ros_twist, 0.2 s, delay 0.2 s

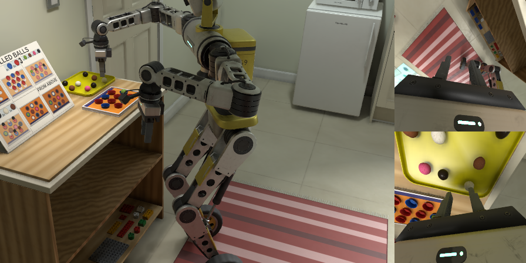R 423 -413 78, 0 1 -100, -13 -99 -1, 38. L 330 349 154, 10 1 -99, 6 -100 0, 42. Base. Camera 497 1597 851, -23 -85 -48, -97 24 4

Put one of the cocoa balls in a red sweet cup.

right_twist: {linear: {x: 0.064, y: -0.102, z: -0.034}, angular: {x: 0.00, y: 0.00, z: 0.00}}
right_gripper: {position: 0.038}
left_twist: {linear: {x: 0.000, y: 0.000, z: 0.000}, angular: {x: 0.00, y: 0.00, z: 0.00}}
left_gripper: {position: 0.042}
cmd_vel: {linear: {x: 0.000, y: 0.000}, angular: {z: 0.00}}
